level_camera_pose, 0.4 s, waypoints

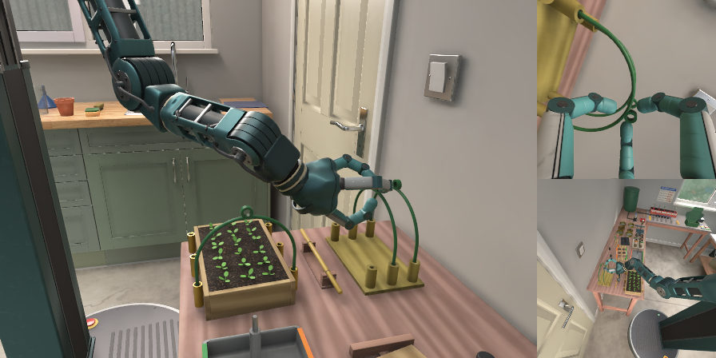R 193 233 562, 97 14 22, 13 -99 3, 32, tips 0 -24 136, 21 12 137, -21 12 136. Camera 374, 0 35 94, 100 0 0
R548558391597514522513401503032t500500500i500500500m500500500

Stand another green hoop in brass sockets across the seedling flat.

R549558391597514522513401503032t500501500m499500500
